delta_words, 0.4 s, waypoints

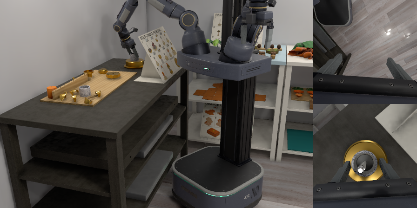R -166 497 2266, 34 91 23, 55 0 -83, 71. L 376 253 1309, 0 100 0, 54 0 -84, 110. Base. Camera 581, -1 35 94, 100 3 0

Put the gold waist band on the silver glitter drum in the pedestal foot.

R left 5 up 24 near 5 ccw 1 L tipaway 0 B500500500
